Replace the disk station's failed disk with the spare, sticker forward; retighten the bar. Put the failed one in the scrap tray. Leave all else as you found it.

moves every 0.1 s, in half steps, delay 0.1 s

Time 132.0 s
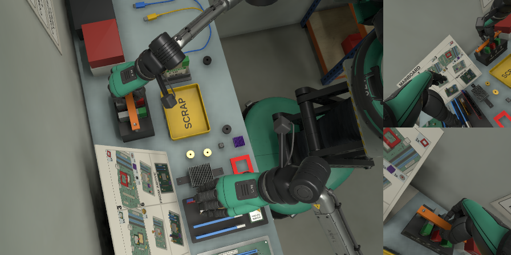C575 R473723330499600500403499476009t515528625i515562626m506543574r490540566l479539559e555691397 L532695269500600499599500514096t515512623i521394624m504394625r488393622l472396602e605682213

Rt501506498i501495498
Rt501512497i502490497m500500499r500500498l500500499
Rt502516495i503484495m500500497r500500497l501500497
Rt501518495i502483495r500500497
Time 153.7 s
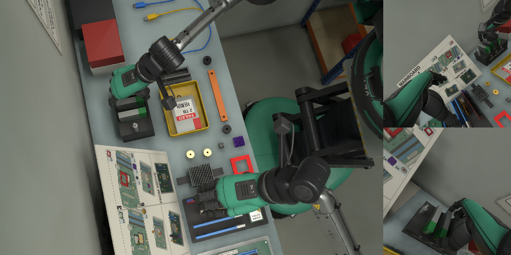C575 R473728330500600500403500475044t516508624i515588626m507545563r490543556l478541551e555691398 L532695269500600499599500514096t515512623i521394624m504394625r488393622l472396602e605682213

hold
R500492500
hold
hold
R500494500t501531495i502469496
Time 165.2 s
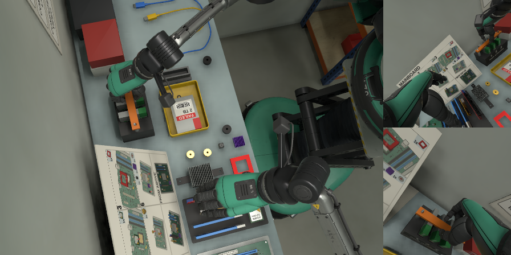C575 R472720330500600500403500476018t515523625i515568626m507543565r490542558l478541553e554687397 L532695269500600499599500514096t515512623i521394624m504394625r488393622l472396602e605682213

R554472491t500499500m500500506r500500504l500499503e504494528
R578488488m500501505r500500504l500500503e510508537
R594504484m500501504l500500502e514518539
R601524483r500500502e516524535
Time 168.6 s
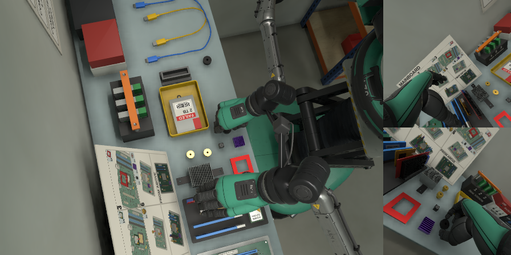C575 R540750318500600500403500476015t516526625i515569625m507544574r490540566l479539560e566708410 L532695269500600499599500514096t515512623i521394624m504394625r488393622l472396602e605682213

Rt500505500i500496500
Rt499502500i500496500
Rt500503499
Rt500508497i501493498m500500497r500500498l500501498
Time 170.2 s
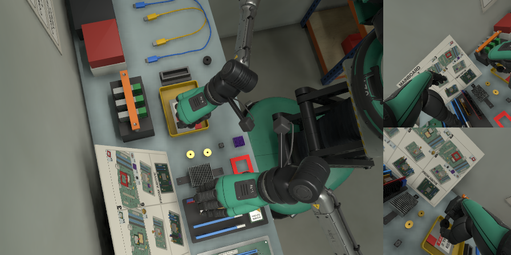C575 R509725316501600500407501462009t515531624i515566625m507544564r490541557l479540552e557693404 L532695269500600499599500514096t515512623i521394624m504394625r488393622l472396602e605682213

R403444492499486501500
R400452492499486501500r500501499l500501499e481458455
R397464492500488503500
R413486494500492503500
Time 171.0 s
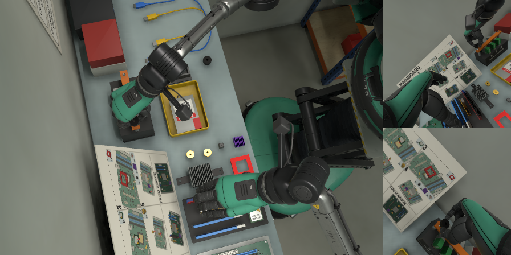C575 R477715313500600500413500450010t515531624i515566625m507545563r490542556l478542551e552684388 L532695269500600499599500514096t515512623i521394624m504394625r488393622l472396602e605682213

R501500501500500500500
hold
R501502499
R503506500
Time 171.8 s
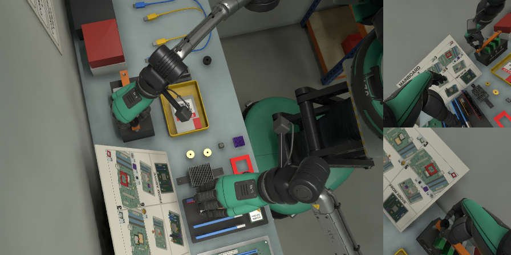C575 R478717313500600500413500450010t515531624i515566625m507545563r490542556l478542551e553685389 L532695269500600499599500514096t515512623i521394624m504394625r488393622l472396602e605682213

R500508500
hold
hold
R501498501
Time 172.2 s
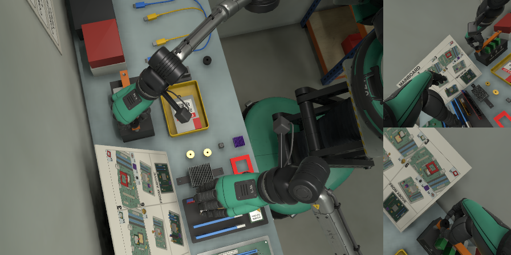C575 R478719313500600500413500450010t516531624i515566625m507545563r490542556l478542551e553686389 L532695269500600499599500514096t515512623i521394624m504394625r488393622l472396602e605682213

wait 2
R501500501t500505499i501494499
Rt500501500i500500501
Rt500499500i500501500
R503500497t500498500i500501500
R509500481t500498500i500501499
R520498465t500497500i500502500
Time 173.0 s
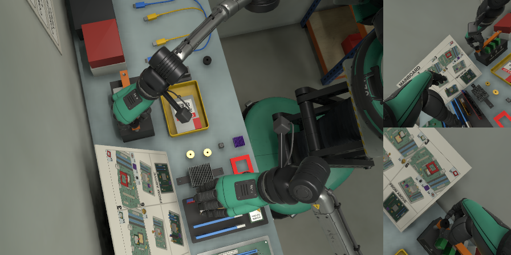C575 R478719312500600500413500450013t515528624i515568626m507545563r490542556l478542551e553686388 L532695269500600499599500514096t515512623i521394624m504394625r488393622l472396602e605682213

R531498480t500497500i500502500m500500501
R534498507t500497500i500501500m500499505r500498503l500499501
R510500532m499500506r500498506l501498505
R480500540t500498500m499500506r500499505l500499504
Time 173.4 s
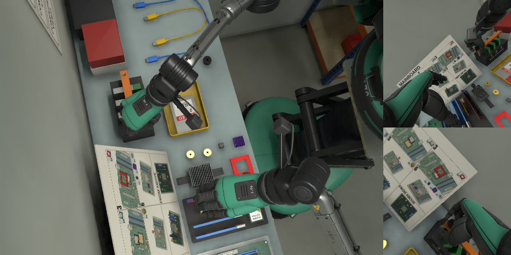C575 R483719311500600500413500450017t515525624i515570625m507544568r490540559l478540553e553687391 L532695269500600499599500514096t515512623i521394624m504394625r488393622l472396602e605682213

R471504548m500500502r500500503l500499503
R466506558m500499504r500500502l500500502
R448504532i499492499r500500502e496484487
R437496487i500491499r500500502l501500502
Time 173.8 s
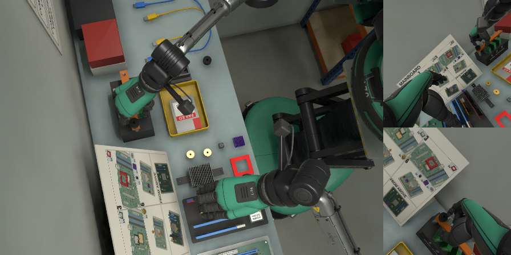C575 R476720319500600500413500450018t515524624i515571626m506543572r490540563l478540556e553687393 L532695269500600499599500514096t515512623i521394624m504394625r488393622l472396602e605682213

R471492456i500498500r500500502
R515498448m500500501r500500502l500500502
R529504446i500501500
R529502446
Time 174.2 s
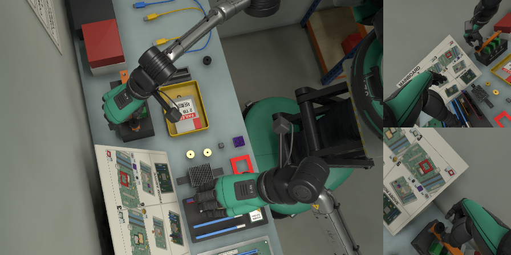C575 R474719311500600501413501450024t507517624i515570626m506543574r490540565l478540559e552684384 L532695269500600499599500514096t515512623i521394624m504394625r488393622l472396602e605682213

R546500476t510508500
R559496517t508510500
R532498544t502503500l501499501
R492500548t499500500
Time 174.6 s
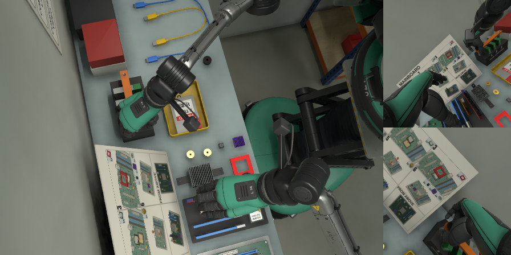C575 R483719311500600500413500450016t517525624i515570625m506543574r490540566l478539559e553687391 L532695269500600500599500514096t515512623i521394624m504394625r488393622l472396602e605682213

R474502551t498499500e502494526
R468504557t498499500e500492527
R451502529i499491499
R438496483i500491499
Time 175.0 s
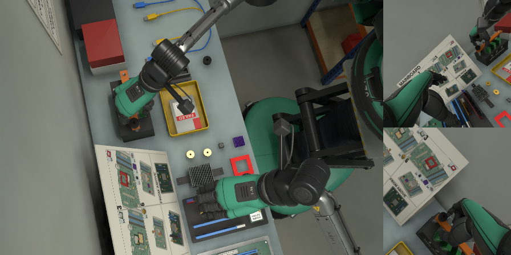C575 R476720319500600500413500450018t515524624i515571626m506543574r490540566l479539560e553686393 L532695269500600499599500514096t515512623i521394624m504394625r488393622l472396602e605682213

R469494458i500498500
R513500450
R529504449i500501500
R529502446
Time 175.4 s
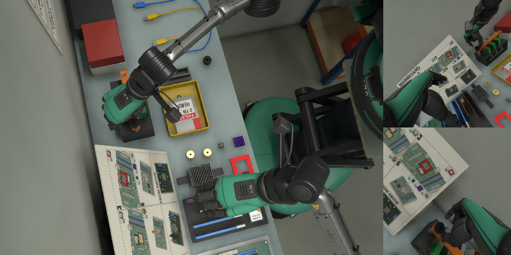C575 R474719311500600501413501450023t506518624i515569626m506543574r490540566l479539560e552684384 L532695269500600499599500514096t515512623i521394624m504394625r488393622l472396602e605682213

R548498475t511506500
R560496515t510510499
R531498542t503504500
R490500548t499501500e502498531
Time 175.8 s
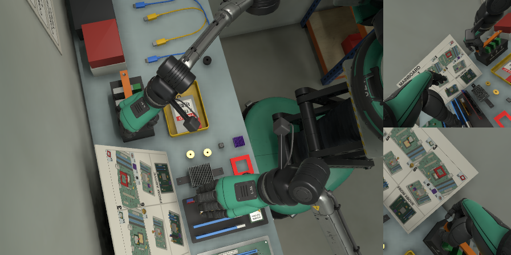C575 R483719311500600500413500450017t518525624i515570625m506543574r490540566l479539560e553688391 L532695269500600500599500514096t515512623i521394624m504394625r488393622l472396602e605682213

R474502551e502492526
R469504555t498499500
R452502528i499491499
R440494485i499492499
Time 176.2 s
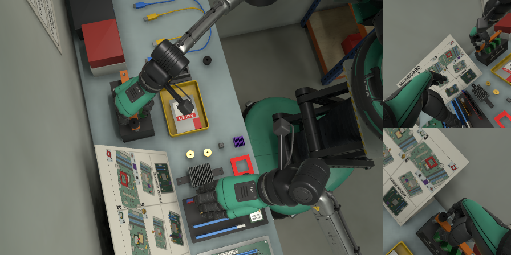C575 R476720319500600500413500450018t515524624i515571626m506543574r490540566l479539560e553686393 L532695269500600499599500514096t515512623i521394624m504394625r488393622l472396602e605682213

R469494458i500498500
R512500451
R529504449i500501500
R532502446
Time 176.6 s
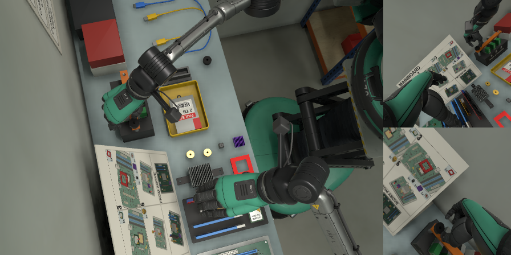C575 R474719311500600501413501450023t506518624i515569625m506543574r490540566l479539560e552684384 L532695269500600499599500514096t515512623i521394624m504394625r488393622l472396602e605682213

R548498475t511506500
R559496514t509510499
R531498542t502503500e503510565
R491500549t499500500
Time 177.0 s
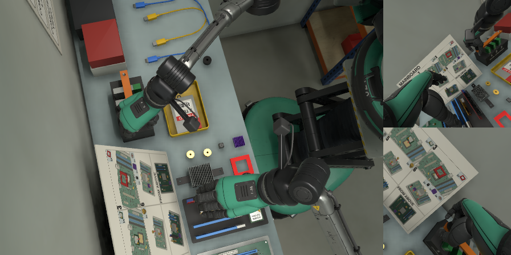C575 R483719311500600500413500450017t517525624i515570625m506543574r490540566l479539560e553687391 L532695269500600500599500514096t515512623i521394624m504394625r488393622l472396602e605682213

R472502553t498499500
R468504557
R454502526i499491499
R440494485i500493499
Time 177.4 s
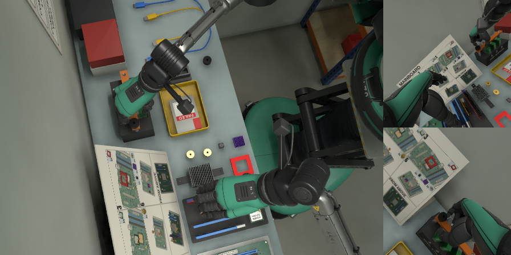C575 R476720319500600500413500450018t515524624i515571625m506543574r490540566l479539560e553686393 L532695269500600499599500514096t515512623i521394624m504394625r488393622l472396602e605682213

R471494456i500498500
R512500451
R529504449i500501500
R529504446
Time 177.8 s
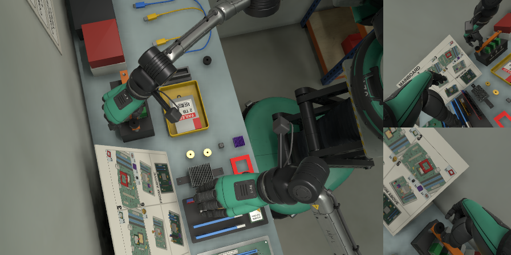C575 R474719311500600501413501450023t507518624i515570625m506543574r490540566l479539560e552684384 L532695269500600499599500514096t515512623i521394624m504394625r488393622l472396602e605682213

R546500474t510506501
R560496515t509510500e504514564
R532498544t502504500e504508567
R491500549t499500500
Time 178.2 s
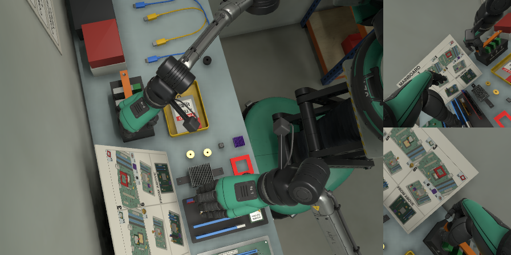C575 R483719311499600500413499450017t517525625i515570625m506543574r490540566l479539560e553686392 L532695269500600500599500514096t515512623i521394624m504394625r488393622l472396602e605682213

R474504551t498499500
R469506555
R452504528i499491499
R440494485i500492499
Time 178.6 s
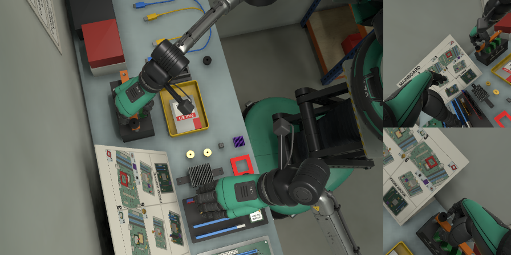C575 R476720319500600500413500450018t516524625i515571625m506543574r490540566l479539560e553686393 L532695269500600499599500514096t515512623i521394624m504394625r488393622l472396602e605682213

R469492458i500498500
R513500450
R530504447i500501500
R529502446
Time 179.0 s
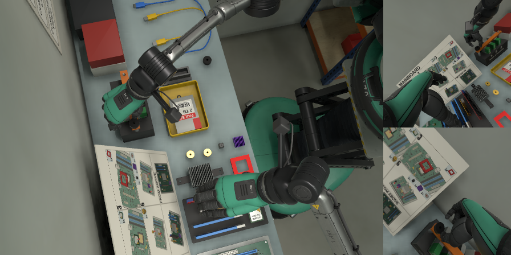C575 R473719312500600501413501450021t508521624i515569625m506543574r490540566l479539560e552684385 L532695269500600499599500514096t515512623i521394624m504394625r488393622l472396602e605682213

R546500474t510507500e502506517
R559496517t508510499
R532498544t502503499
R491500549t499500500
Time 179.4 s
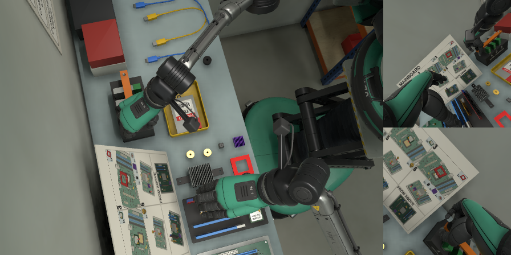C575 R483719311499600500413500450016t517525624i515570625m506543574r490540566l479539560e553686392 L532695269500600500599500514096t515512623i521394624m504394625r488393622l472396602e605682213

R475504550
R475506558
R485506546i499491499
Rt499500500i500490499
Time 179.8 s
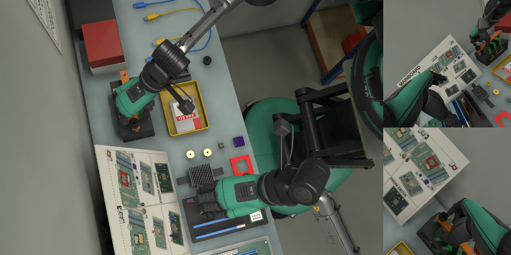C575 R478720320500600500413500450018t516524624i515571625m506543574r490540566l479539560e554687396 L532695269500600500599500514096t515512623i521394624m504394625r488393622l472396602e605682213

R503496503i500497500
Ri500500501
R495500494i500501500
R464498482
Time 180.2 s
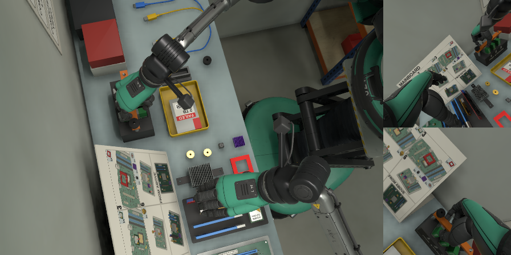C575 R479720320500600500413500450017t515524624i515570626m506543574r490540566l479539560e554687397 L532695269500600499599500514096t515512623i521394624m504394625r488393622l472396602e605682213

R442496466
R469496458
R512498454
R530500450
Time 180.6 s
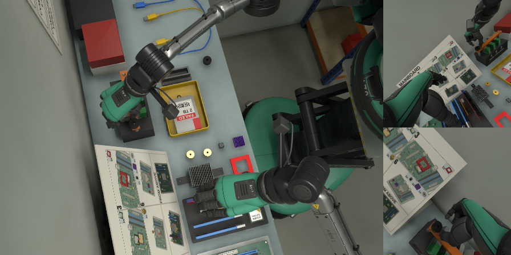C575 R472720313501600501413501450018t510523624i515569625m506543574r490540566l479539560e552684385 L532695269500600499599500514096t515512623i521394624m504394625r488393622l472396602e605682213

R532500446t506501500
R549498474t512505500e501504518
R559498514t511510499
R532500544t502503500
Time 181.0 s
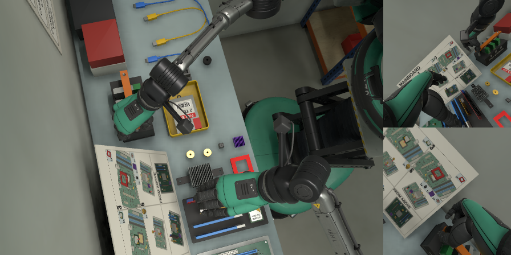C575 R482719309500600500413500450018t517524624i515569625m506543574r490540566l479539560e553686389 L532695269500600500599500514096t515512623i521394624m504394625r488393622l472396602e605682213

R491500549t498500500
R474500551
R468502557
R449504530
